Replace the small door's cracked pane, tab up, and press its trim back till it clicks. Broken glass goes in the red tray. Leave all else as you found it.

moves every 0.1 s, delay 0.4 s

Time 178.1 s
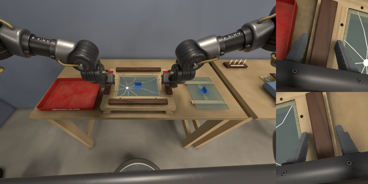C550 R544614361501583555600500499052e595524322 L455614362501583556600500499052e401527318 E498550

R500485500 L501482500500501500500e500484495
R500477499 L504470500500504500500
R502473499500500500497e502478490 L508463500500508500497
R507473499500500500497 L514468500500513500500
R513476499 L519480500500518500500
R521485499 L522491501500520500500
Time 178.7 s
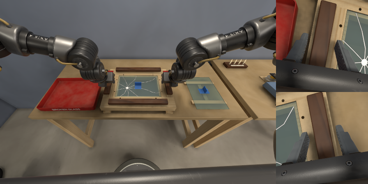C550 R544611361501583555600500499052e595522321 L455611362501583556600500499052e401525317 E498550

R526493499 L522495502500520500500
R529500498 L522498501500520499500
R529502498 L522498500501521499500
R529502498 L522499499501521499500
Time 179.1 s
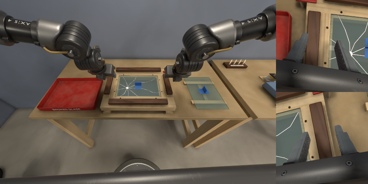C550 R547601361501583555600500499049e599514317 L461599362510583555598500482052e399518314 E498550

R529502498 L521499500500520500500
R529503498 L521499500500520500500e499504501
R530503498 L521498499500520499500
R529503498501500500500e525507481 L521498499500520499500
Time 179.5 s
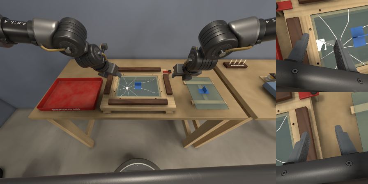C550 R557600360500583555600500499049e610516311 L469598362525583550590500456049e395521313 E498550

R528502498 L520498499500520499500
R528502498 L520499499500521499500
R529503498 L520499498500521500500
R530503498 L521499498501520500500
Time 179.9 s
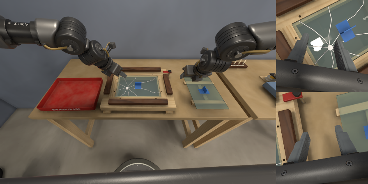C550 R569601359501583555600500499049e622520304 L478597362538582541574500432049e395524314 E498550

R530503498 L521499498501520500500
R529502498 L519499499500520499500
R528502498 L519499499500520499500
R528502498 L519499498500520500500
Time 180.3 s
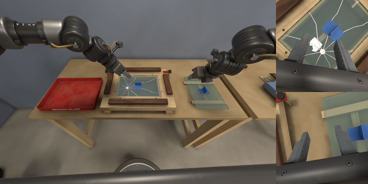C550 R579602358501583556600500499049e633524296 L485597362548582531555499416049e397526316 E498550

R528503498 L519499498500520500500
R526502498 L517498498500518500500
R521502499e509505485 L513499499500514499500
R511500499 L507499499500508500500
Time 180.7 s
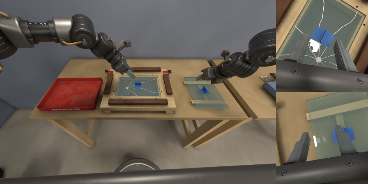C550 R592603357501583556600500499049e641529287 L494596361556582515526500403049e403527318 E498550

hold
L499500500500500500500
hold
R500500500
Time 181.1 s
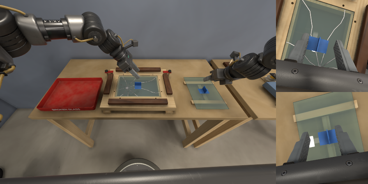C550 R602604357500583556600500499049e646534278 L501596360558582501501500400049e410527321 E498550

R500504500500500500487 L500503500500500500487
R500511500 L500511500
R500522500 L500522500
R500534501 L500534500
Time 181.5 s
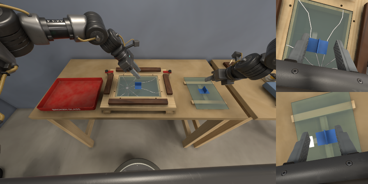C550 R603604356501583556600500499049e647534278 L501596360558582499499500400049e412527321 E498550

R500537501e502523504 L500537500
R500532500 L500531500
R500523499 L500523500
R500517499 L500517499
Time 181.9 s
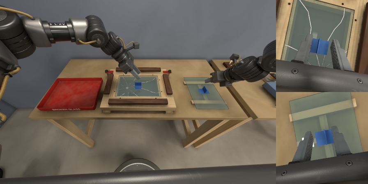C550 R603608357501583556600500499036e647535278 L501600360558582499499500400036e412529322 E498550

R500512499 L500512499
R500506500
hold
hold
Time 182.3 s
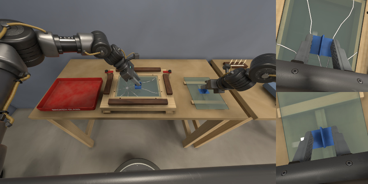C550 R603621357501583556600500499036e647543280 L501613360558582499499499400036e412537323 E498550

R500499499500500500464 L499500499500500500464
hold
hold
hold
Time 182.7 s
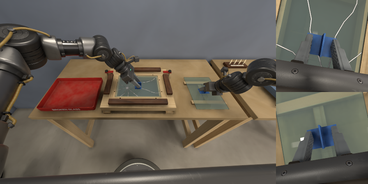C550 R604624357501583556600500499036e648544280 L502616360558582499499500400036e413539324 E498550

hold
L500499500
hold
hold
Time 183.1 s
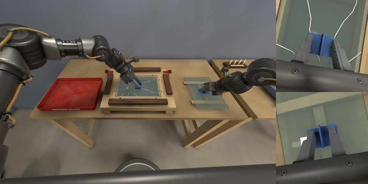C550 R604624357501583556600500499019e648544280 L501616360558582499499500400033e413540324 E498550

R499497500 L500497500
R499492500 L500492500
R499483500 L500483500
R500473499 L500473499e499480496
R498461499 L493465498
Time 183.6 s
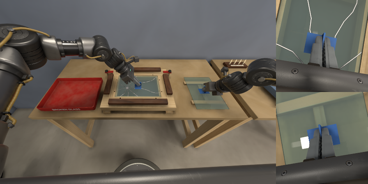C550 R604624357501583556600500499003e648544280 L501616360558582499499500400003e413540324 E498550

R495451500501499500500e498479497 L481461498
R485452500501494500500e495475500 L466468497
R470460501500488500500e493480506 L453482497
R459475502500483499500e490486513 L444494496500499499500
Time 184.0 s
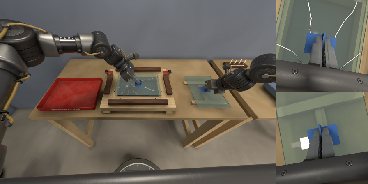C550 R603619356501583556600500499003e648542279 L501611360557582499499499400003e412536323 E498550

R454488503500481500500e488491517 L442499496
R453496503501481500500e488494518 L443500496
R454499502501481500500e487495519 L444499495
R454499501500480500500e486495520 L444498495
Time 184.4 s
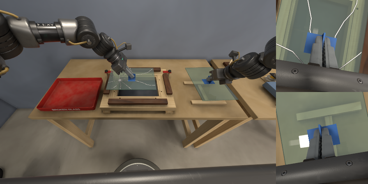C550 R598602357496583556600500507003e646534279 L490599360557582499499500400003e402527318 E498550

R454498501500480501500e484495520 L443499495500499501500
R453498501500481501500e483495521 L443499496
R454499500500481500500e481496522 L443499496
R454499500500481500500e480497523 L443499495
